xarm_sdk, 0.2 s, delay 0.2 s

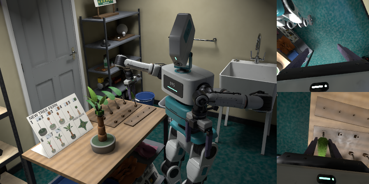R 125 -609 98, -4 6 -100, 87 49 0, 48. L 308 429 288, 0 0 -100, 0 100 0, 128. Base. Camera 1046 1236 1069, -43 -80 -41, -87 49 -4
right.set_servo_cartesian([125.1, -608.9, 97.6, 180.0, -4.1, 119.5])
right.set_gripper_position(316)
left.set_servo_cartesian([308.0, 429.4, 287.5, -180.0, 0.0, -179.9])
left.set_gripper_position(850)
base.move(0.0, 0.0, 0.0)

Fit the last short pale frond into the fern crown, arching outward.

right.set_servo_cartesian([125.7, -607.7, 112.9, 179.8, -4.2, 119.5])
right.set_gripper_position(250)
left.set_servo_cartesian([308.1, 429.2, 287.6, -180.0, 0.0, -179.9])
base.move(0.0, 0.1, 0.0)
